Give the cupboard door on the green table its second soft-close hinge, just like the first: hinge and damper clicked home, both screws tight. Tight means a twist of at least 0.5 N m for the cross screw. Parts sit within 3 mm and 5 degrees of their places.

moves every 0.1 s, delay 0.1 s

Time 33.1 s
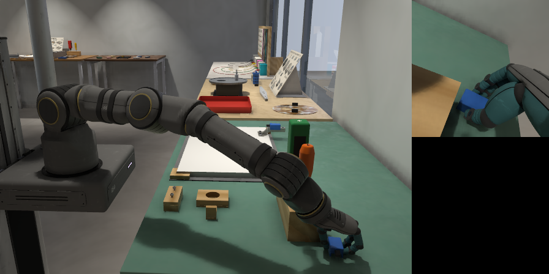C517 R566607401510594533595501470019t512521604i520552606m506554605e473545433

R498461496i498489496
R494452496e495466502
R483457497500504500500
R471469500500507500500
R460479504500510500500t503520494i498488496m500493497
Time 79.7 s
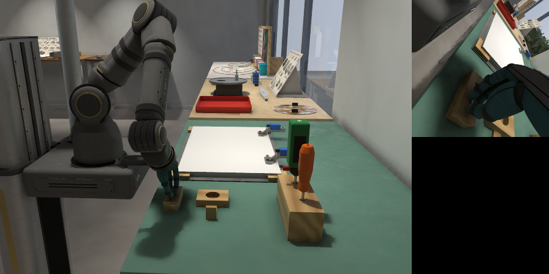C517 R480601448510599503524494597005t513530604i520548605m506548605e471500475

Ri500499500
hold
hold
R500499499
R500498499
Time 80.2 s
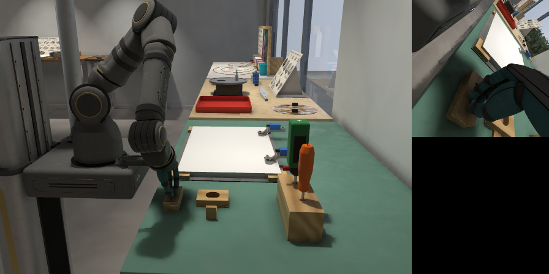C517 R480601448510599503524494597004t512531604i520548605m506548605e471500475

R501495499
R501492500m500499500
R500487500
R500485500
R500488500i500499500
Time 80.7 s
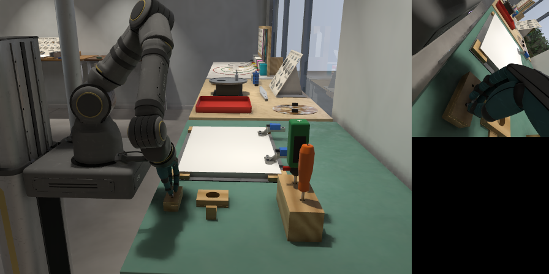C517 R480598448510599503524494597004t512531604i520548605m506548605e469499476

hold
hold
Ri500498499
Rm500498499
Rt501502499
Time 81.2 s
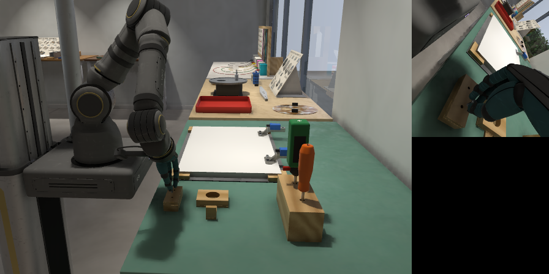C517 R480595448510599503524494597003t512531604i520547605m506548605e467497477

R502496500i499500500
R504488502
R512485508501499499500m499499500
R524489517503498497500
R537496526504498496500
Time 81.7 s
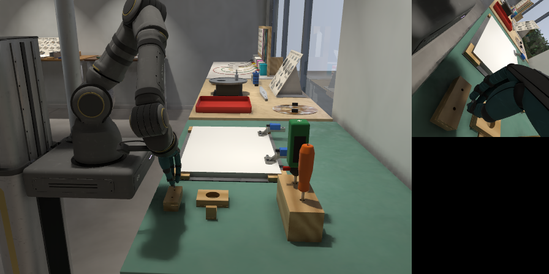C517 R482592449511599504523494597003t513531604i519547605m505547605e465495478

R546501532505497494500
R550503535506497493500
R552504536506497493500
R553504536506498493500
R553504537506498493500e516514511
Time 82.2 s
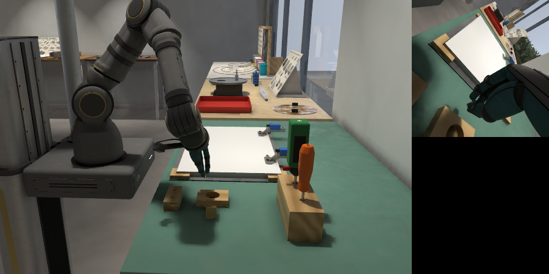C517 R502592463518598512518485597003t513531604i519547605m505547605e466496482

R552504537507498493500
R552504536507497492500t499502500i500498500
R552504536506497492500
R551504535506497493500
R546504532505498494500
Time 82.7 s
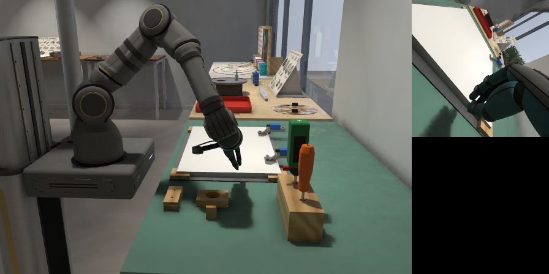C517 R525594480527594521512475596003t512531604i520547605m505547605e473502486

R539504527505499494500
R532504522504499495500
R526506518
R522507515
R518508513
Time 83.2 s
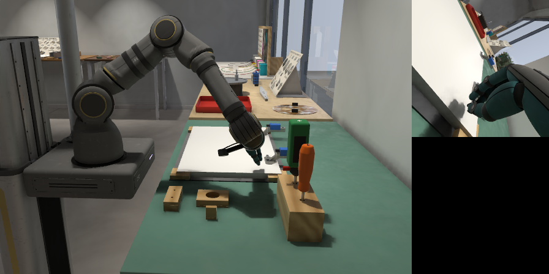C517 R540596491532591527508469595003t512531604i520547605m505547605e479509488

R514506510
hold
hold
Rt501501500
R500500499
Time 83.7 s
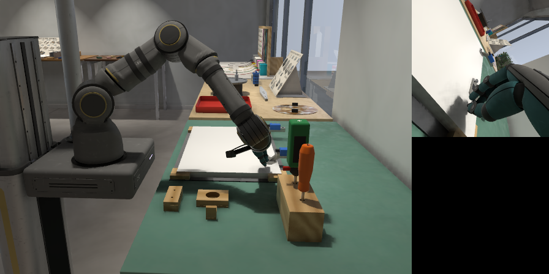C517 R544598494532591528508468595003t512531604i520547605m505547605e481512489

hold
R501500501i500500499m501500500
R503501508503500497500
R506502516505500493500
R509502522508500491500t500502499
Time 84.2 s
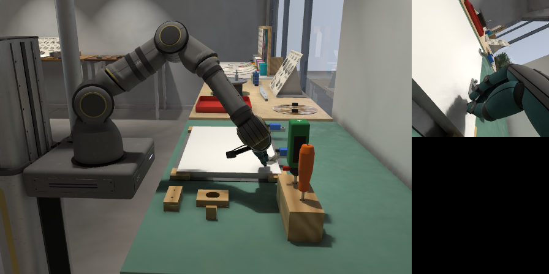C517 R545599496535589530507466594004t513531605i520547605m506547605e481513489

R510502524508500490500t500503499i500499500e504508504
R508503520507500491500
R505504514505500494500
R502504506m499499499
R500503501
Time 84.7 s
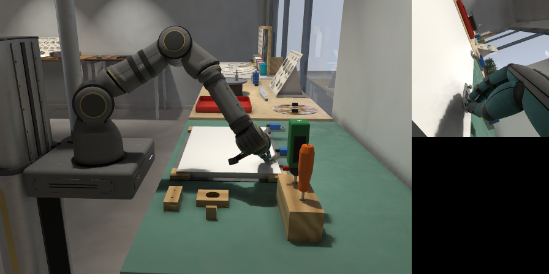C517 R549600504544582537503457590003t513532604i520547605m506547605e483515490

R498502499
R498502498499500502500
R499500499494500507500
R502499501490500512500
R504497503486500516500
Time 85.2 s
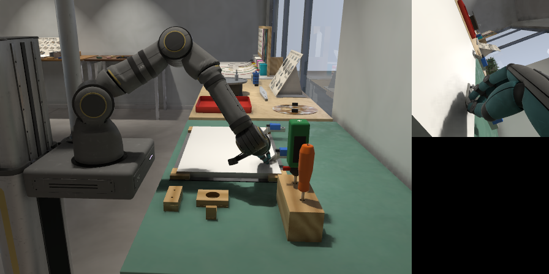C517 R548601504541585535505460592003t513532604i520547605m505547605e483516490

R505497504485500517500
R505498503487500515500
R504500502489501512500
R503501501493501508500
R502502502496500504500
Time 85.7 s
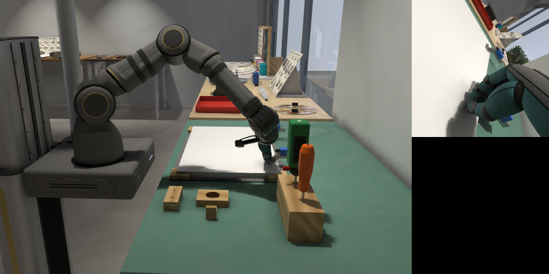C517 R549601505521596518511480597003t513532604i520547605m505547605e481515495

hold
R501501500
hold
hold
hold
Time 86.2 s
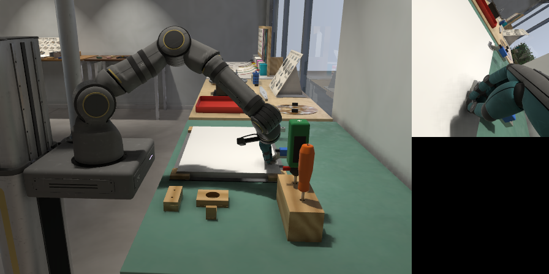C517 R550601505519597515512482598003t513532604i520547605m505547605e481516496

Rt500501500
Rt500501500i500499500
Rt500499500i500501500m500501500
Rt500498500i500502500m500502500
Rt500497500i500503500m500503500
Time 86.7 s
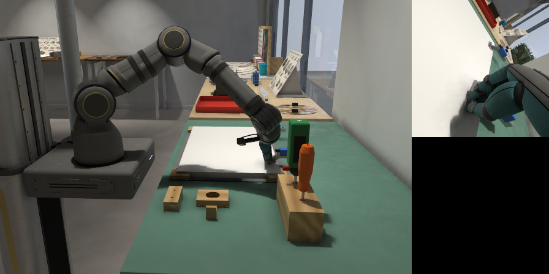C517 R550601505519597516512482598004t513531605i520548605m505548605e481516496

Rt500498500
hold
Rt500499500
hold
Rm500501500
Ri500501500
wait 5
R499499500
hold
